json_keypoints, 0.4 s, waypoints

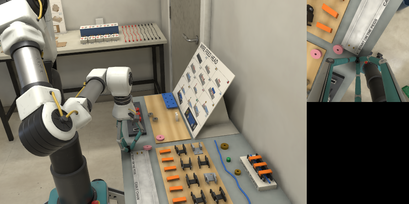R 281 -190 21, -1 0 -100, -100 3 1, 10, tips 0 -12 198, 9 6 199, -9 6 199. Camera 279 -1098 715, 11 87 -49, 99 -15 -5
{"arm": {"points": [281.7, -190.8, 141.5, 295.6, -190.9, 21.4, 266.0, -189.9, 21.6], "thumb": [0.0, -12.3, 198.4], "index": [9.1, 5.6, 198.8], "middle": [-8.8, 5.9, 198.6]}}

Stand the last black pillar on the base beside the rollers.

{"arm": {"points": [293.0, -133.9, 187.6, 302.7, -134.7, 67.6, 282.8, -133.6, 67.7], "thumb": [0.0, 0.2, 194.0], "index": [-5.7, -3.4, 191.9], "middle": [6.5, -3.9, 191.4]}}
